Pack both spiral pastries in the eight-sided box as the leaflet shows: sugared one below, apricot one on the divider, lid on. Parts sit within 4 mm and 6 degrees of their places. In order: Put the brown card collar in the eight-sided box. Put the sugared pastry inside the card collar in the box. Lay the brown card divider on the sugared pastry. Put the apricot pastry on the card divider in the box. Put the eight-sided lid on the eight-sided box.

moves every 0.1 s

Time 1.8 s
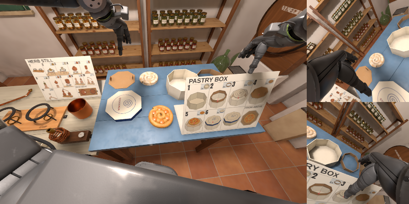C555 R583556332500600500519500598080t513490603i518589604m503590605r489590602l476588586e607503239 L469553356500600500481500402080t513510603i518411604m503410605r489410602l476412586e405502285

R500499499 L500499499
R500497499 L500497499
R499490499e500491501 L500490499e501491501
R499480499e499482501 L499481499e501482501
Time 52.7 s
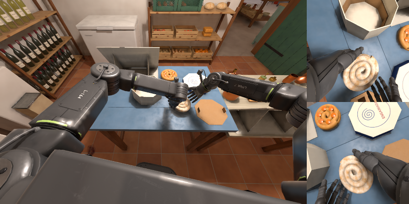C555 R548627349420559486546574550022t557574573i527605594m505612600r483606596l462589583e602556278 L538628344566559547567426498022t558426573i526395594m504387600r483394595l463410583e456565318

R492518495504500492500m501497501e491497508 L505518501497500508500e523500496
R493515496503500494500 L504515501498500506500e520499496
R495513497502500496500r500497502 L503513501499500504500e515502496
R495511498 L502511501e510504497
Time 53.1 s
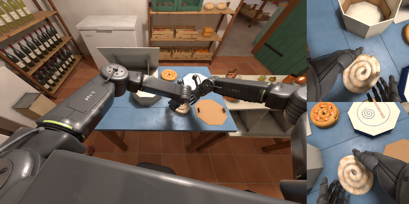C555 R547634348426566488552567553022t557574573i527605594m505613599r483606595l462589583e600556281 L539635345560566545574433500023t558426573i526395594m504387600r483394595l463410583e462565317

R496507498501500499500m500497502 L501507500m501504502e505504498
Rr500496502 Le502503499
hold
hold
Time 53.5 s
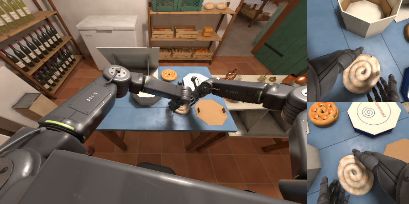C555 R546636348427567489553566554023t557574573i527605594m505613599r483606595l462589583e599556281 L540637345560567545574433500022t558426573i526395594m505387599r483394595l463410583e464566317

R497499498
Lm501503503r500503503
R497499499499501499500i501506496m500504497r499504497l499505496 L499499501499498500500i501494496m501496498r499496498l498495496
R497499501498503497500i501509494m500509494r499508494l498508494 L498498502497496501500i502491494m501491494r499492494l498493494
R497498504497505495500m501510493r499509493 L496498504495494501500m500491493r499491493
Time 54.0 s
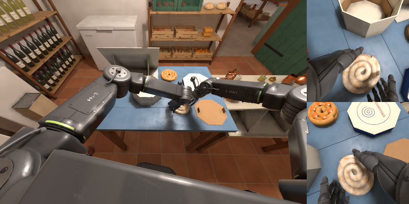C555 R546637348427568489554566552028t557574573i528611591m505617596r482610592l461594580e599556282 L539637346558568545575434503028t558426573i527389590m506383597r482390593l461406579e464566317

R497498506496507494500m500505496r500505496 L495498504493493501500r500495495e506495500
R498492505497506495500 L496492504494494501500m499499498e506488501
R498481502498504497500 L497481502e503478502
R499468500 L498468500e500468503
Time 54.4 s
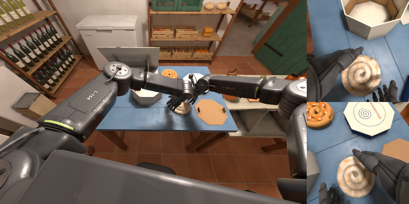C555 R546635350431571491561565546032t557574573i528614588m505622593r482615588l460597577e596553284 L538635347555571544575435512032t558426573i528386588m505378593r482385588l461403577e466562317

R499459498 L499459499e500464503
R497458492499509499500 L498458500499510500500
R493461483498524498500 L498461502496527501500e485468503
R490468472497540497500 L496468503495545501500e476475504
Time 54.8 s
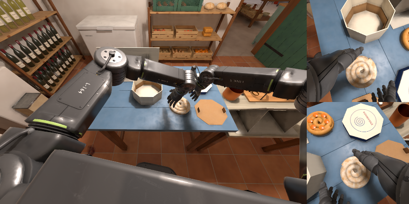C555 R545620349431572499567564538032t557574573i528614588m505622593r482615588l460597577e598543282 L538620347559572536576436505032t558426573i528386588m505378592r482385588l461403577e463550318

R488474463497551497500 L494474503495557500500
R488477458498556497500 L491476503497564498500
R490478455501559497500 L489477502500567497500
R492478454504558497500 L487476502503566495500
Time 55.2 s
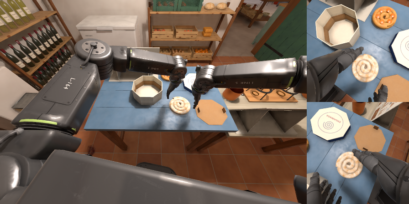C555 R542612337446575538578562489032t557574573i528614588m505622592r482615588l460597577e598531279 L537612347567573486561435456032t558426573i528386588m505378592r482385588l461403577e452547320

R493477453506556497500e482474503 L485476501505563493500
R494478457507549497500e480477505 L485477501506555493500
R495482465507539497500e482481505 L486481501506544493500
R497488476505527498500 L490487500504530495500
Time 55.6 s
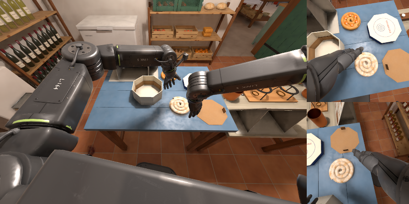C555 R541605324477572565563562454032t557574573i528614588m505622592r482615588l460597577e592523280 L532605346552570452519435426032t558426573i528386588m505378592r482385588l461403577e443548320

R498494487 L495494499502516497500
R500497494501506500500
hold
hold
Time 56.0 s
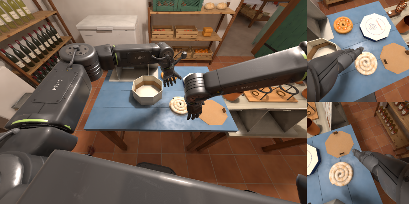C555 R541603320490570571554564445032t557574573i528614588m505622592r482615588l460597577e590521281 L530603346544570444502437423032t558426573i528386588m505378592r482385588l461403577e442549320

hold
R499500499 L499499499 B501500500
B508498500
B519494499
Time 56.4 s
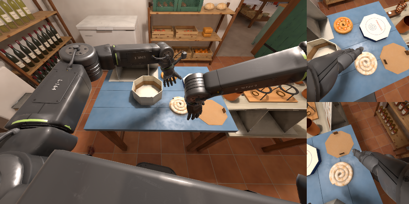C555 R541603320490570571554564445032t557574573i528614588m505622592r482615588l460597577e591521282 L530603346544570444502437423032t558426573i528386588m505378592r482385588l461403577e443549321

B529491499
B532490499
B527492500
B515495500
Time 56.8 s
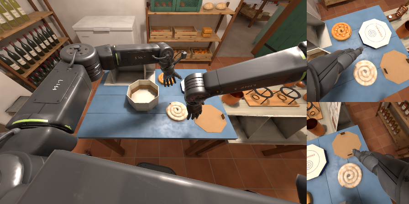C555 R541603320489570570554563445032t557574573i528614588m505622592r482615588l460597577e589521279 L530603346544570443502436423032t558426573i528386588m505378592r482385588l461403577e441549318

hold
hold
hold
hold
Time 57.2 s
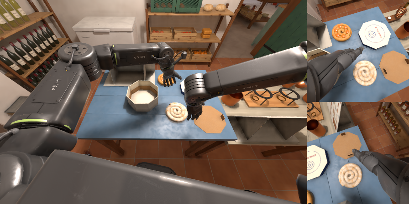C555 R541602320490569571555564446032t557574573i528614588m505622592r482615588l460597577e591521282 L530602346544570444502437422032t558426573i528386588m505378592r482385588l461403577e442549321

hold
hold
hold
hold
